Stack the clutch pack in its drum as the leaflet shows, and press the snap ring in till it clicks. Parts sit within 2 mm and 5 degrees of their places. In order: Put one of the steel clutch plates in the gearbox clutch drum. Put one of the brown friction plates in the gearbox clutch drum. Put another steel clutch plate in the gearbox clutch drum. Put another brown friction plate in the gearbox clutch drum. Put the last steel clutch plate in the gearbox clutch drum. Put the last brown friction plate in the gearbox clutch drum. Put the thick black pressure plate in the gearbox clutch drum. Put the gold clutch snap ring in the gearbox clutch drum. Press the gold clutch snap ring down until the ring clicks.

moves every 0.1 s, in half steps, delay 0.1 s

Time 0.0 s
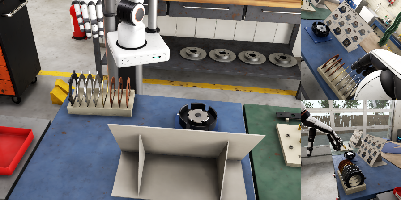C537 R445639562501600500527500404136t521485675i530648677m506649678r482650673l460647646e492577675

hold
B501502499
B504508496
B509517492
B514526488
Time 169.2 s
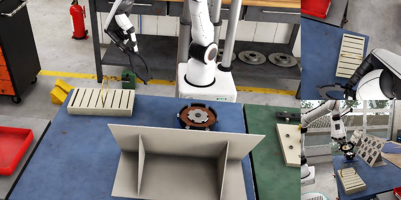C537 R486642512551575458430564530000t520555676i524575679m509564589r486561580l469559572e549612598

R571524490479518459500
R571528490479518459500
R573532486481516461500
R574534484482516462500
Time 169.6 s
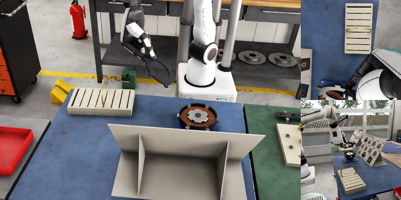C537 R502646509563550440456586526000t520555676i524575679m509564589r485561580l469559572e556609606

R578540483482518462500
R578544481482516466500
R577550477485514468500
R577558473487512472500
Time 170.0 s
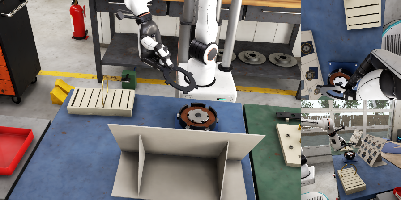C537 R519654503565525428482597517000t520555676i524575679m509564589r485561580l469559572e565608613

R574566470490512477500t509539482
R562570469494508487500
R548570472497504492500
R531558477
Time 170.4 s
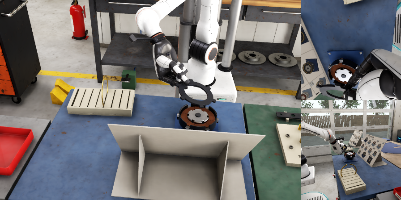C537 R534668496563511423497599511000t520555676i524575679m509564589r485561580l469559572e570607617

R516540485
R505520495
hold
hold
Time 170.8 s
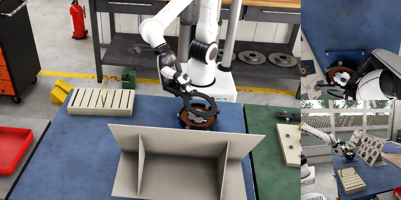C537 R537675493562510422498599511000t520555676i524575679m509564589r485561580l469559572e568607616

R502498502
hold
R500502500499502496500
R498506498502502489500
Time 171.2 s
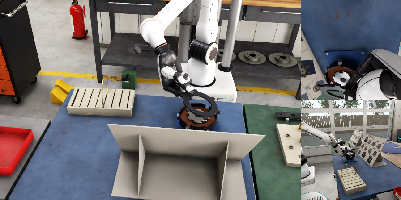C537 R537675493562511422498599512000t520555676i524575679m509564589r485561580l469559572e568607616

R498514498506502485500
R498520498505502483500
R498520498504502487500t510540482i507461481
R500514500503500495500
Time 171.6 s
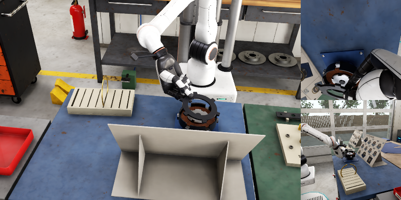C537 R537678493562508422507598516000t520555676i524575679m509564589r485561580l469559572e565608613

R500510502504500501500
R502506500507500507500
R502502500510500511500
R500500500514500512500
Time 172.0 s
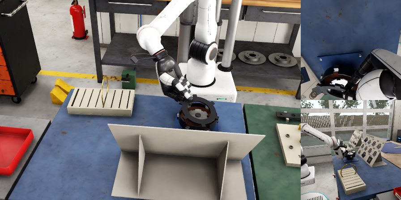C537 R536682492561512422507598520000t521554677i524574679m509564589r485561580l469559572e564608611

R500500502516500513500
R502500500519500515500
R502500500519500515500
R500498500516500513500
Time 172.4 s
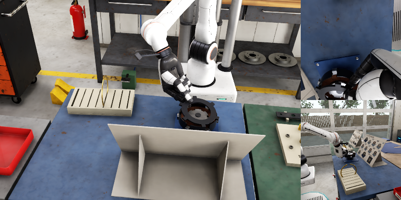C537 R537683492559530425495594534000t521556676i524575679m509564589r485561580l469559572e565608612

R500498500514500510500
R500500500509500507500
R500500500505500505500
R500500502502500502500
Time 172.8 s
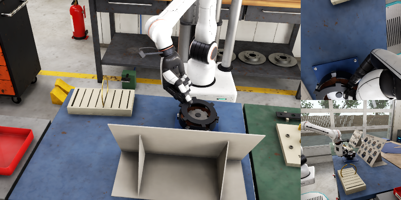C537 R536684492556540428489590542000t520556676i523576679m509564589r485561580l469559572e565608611

Rt511537483i508459480
hold
hold
Rt499485500i501500500l502500500
Rt500487499
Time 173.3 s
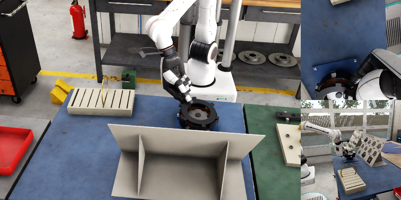C537 R536684492556540428489590542000t520556676i523576679m509564589r485561580l469559572e565608611

Rt502487499
R500498500502500502500t499482499i499500500
Rt497484500
Rt497491501
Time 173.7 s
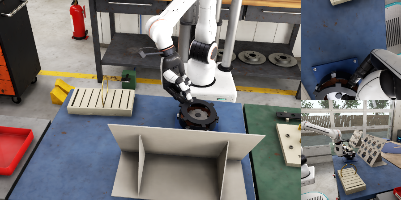C537 R536684493556542428488590543009t521540675i524578680m509564589r485561580l470559572e565608611

hold
hold
hold
R497500505t500501500
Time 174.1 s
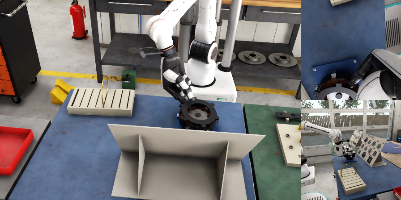C537 R536684492556542428488589543019t518531676i523578680m509564589r485561580l470559572e565608611

R494502511
R487502518
R482500525
R477498530
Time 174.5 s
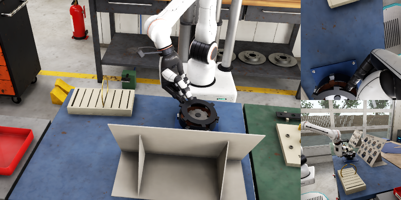C537 R534684495556542428488590543016t518532676i523574679m509564589r485561580l470559572e565608612

R477490530
R490470512501496504500
R505452493498490511500
R515458479496478525500
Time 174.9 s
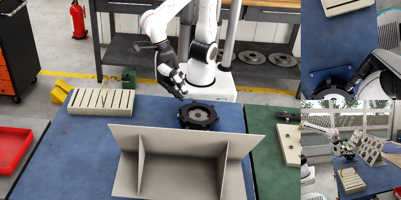C537 R531680499556543429485589542017t518532676i523576679m509564589r485561580l470559572e567608614

R516472473494466536500t500499500
R516480473493462542500
R514486477493460544500
R515486479491460544500
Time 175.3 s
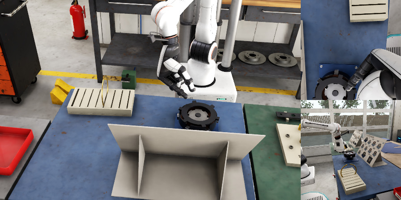C537 R534675494559556442452582530017t518531676i523576679m509564589r485561580l470559572e567608614

R513488480491462542500
R513490482491462542500
R515490483491462544500
R517492483491462544500
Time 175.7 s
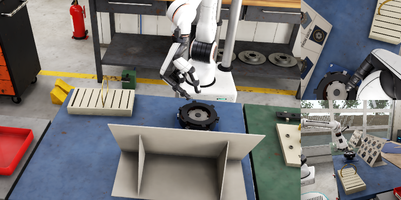C537 R537674491554571456422563506017t518531676i523576679m509564589r485561580l470559572e569607616

R517492483491462544500
R517494483491462544500
R517494483491462544500
R519496483491462542500
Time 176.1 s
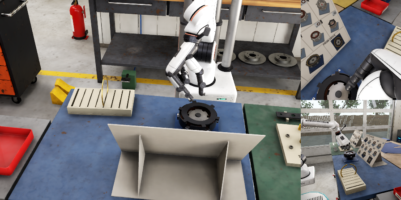C537 R540673487539585466408533477017t518531676i523576679m509564589r485561580l470559572e570608621

R521498480491462542500
R521500480492464538500
R521500480491470534500
R517506483494480523500
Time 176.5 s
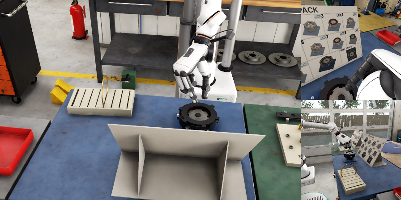C537 R543673483521593470413503450017t518531676i523576679m509564589r485561580l470559572e570608625

R514510488496488513500
R507508493
hold
hold
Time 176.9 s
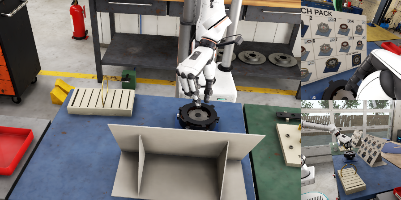C537 R546675480515594469418494443017t518531676i523576679m509564589r485561580l470559572e570608625

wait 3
R498500500
hold
R498500500
R498500502
hold
Ri500501500l500501500
Rt500490502i499519503m500500506r500499501l500501500
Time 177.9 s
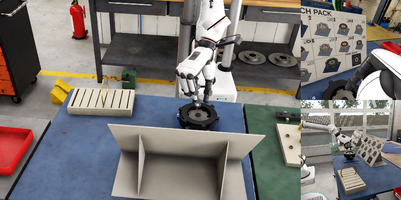C537 R545675480515594469418495444017t518531676i523576679m509564589r485561580l470559572e570608625

Rt500468502i497555500m498509536r500497520l502496508
Rt501442492i498586483m496547565r498520561l501496540
Rt503432474i503582469m496607554r496579574l494537573
Rt502454476i506555470m499611518r496616543l486604551
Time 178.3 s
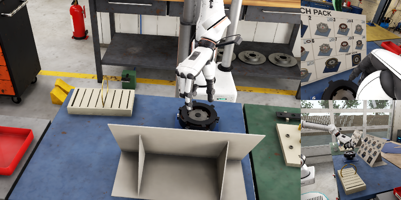C537 R545675480515594469418495444084t518497677i521630679m507574630r485558607l471553586e570608625

Rt501476481i505519486r500603499l482617503
Rt501492491i505507493m501522491r501552483l492573475
Rm500505497r501517490l499527476
Rt500499498l502510488
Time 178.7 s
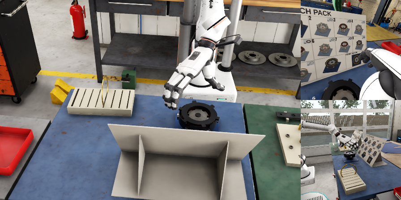C537 R545675480515594468418494444136t521449651i527682650m506684649r483682646l454670627e570608625

R500502500t500504502i501495505m500497504r500497504l504498502
R502510502t500509507i501489511m500491510r500490511l504492509
R505520503t500512512i500488512m500488512r500488512l503491510
R505526503500502500500t500512511i500488511m500488512r500488512l502493508
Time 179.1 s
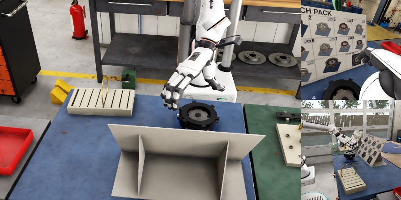C537 R545676480515594469418495444136t521452652i530679653m506681653r483681648l458673624e570608625

R504528501500504500500t500510507i500488510m500488510r500488510l501493507
R504530501500504500500t500509506i500488510m500488510r500488510l501491508
R502528502498504500500i500493506m500489508r500494504
R502528502498504500500t500504503i500494504m500495504r500495504l499496504
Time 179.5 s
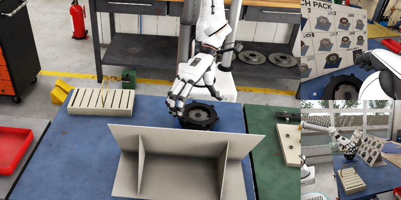C537 R546683481515594469416495445136t521466664i530664668m506665668r483665663l461660636e570608624

R500530502t500502501m500497502r499496502l499499501
R498528500t500502500
R496524501t500504502
R496518499t500502500i500497502m500498501
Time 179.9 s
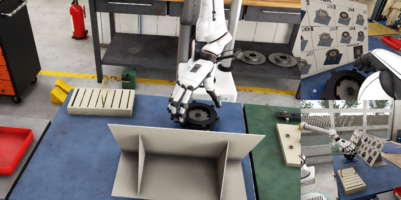C537 R546689481514594468416494447136t521472668i530658672m506659673r482659667l460656640e569608623

R496514499t500496497i500500501m499500500r500501500
R496508499t500501501i500501500r500500501
R498504500i500501499m500501500
Rt503504503
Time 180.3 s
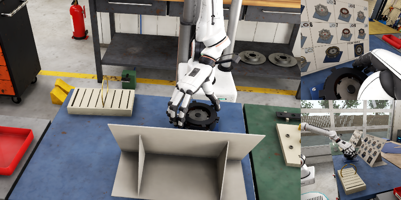C537 R546692480514594468416494447136t521471667i530657673m505658673r482660667l460656640e569608621

Rt500502501
Rt500501500
R498500500
Ri500488505
Ri500482505
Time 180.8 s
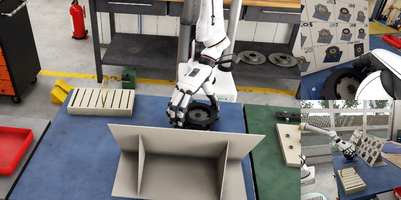C537 R546693480514594468415494447136t522475670i530657672m506659673r482659668l460656640e569608621

Ri500482505
Ri501481504
Ri501481504
hold
